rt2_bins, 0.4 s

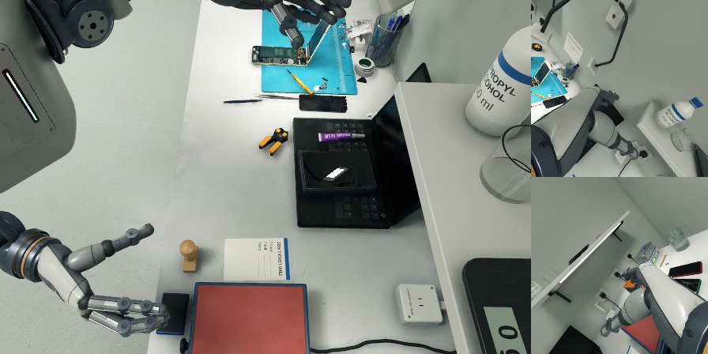R 423 31 270, 47 88 -7, 88 -47 7, 96, tips 15 -12 123, 21 106 124, 4 106 125, -13 107 122, -28 104 102. L 388 357 464, 93 13 -33, 18 -98 13, 96, tips 15 12 123, 21 -106 124, 4 -106 125, -13 -107 122, -28 -104 102. Camera 651 -15 775, -37 42 -83, 70 71 4

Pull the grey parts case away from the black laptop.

0 128 128 128 128 128 128 0 128 128 128 128 128 128 128 128 128 128 128 128 128 128 128 128 128 124 128 128 128 0 128 128 128 128 128 128 128 128 128 128 128 128 128 128 128
